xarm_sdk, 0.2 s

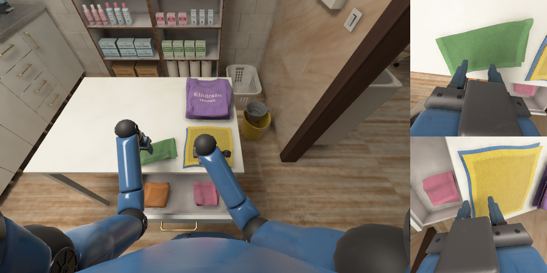R 475 3 897, 29 1 -96, 95 6 29, 42. L 522 288 881, 18 2 -98, -6 -100 -3, 49. Base. Head 0 55. Camera 103 0 1598, 57 0 -82, 0 -100 0
right.set_servo_cartesian([475.2, 2.8, 896.7, 162.9, 0.3, 93.8])
right.set_gripper_position(383)
left.set_servo_cartesian([521.9, 287.6, 880.9, -178.2, -10.2, -3.7])
left.set_gripper_position(444)
base.move(0.0, 0.0, 0.0)
head.move(-0.1, 55.0)

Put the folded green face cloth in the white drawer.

right.set_servo_cartesian([477.7, -16.1, 894.5, 164.9, 0.2, 92.8])
left.set_servo_cartesian([529.7, 283.7, 876.7, -179.7, -7.7, 2.6])
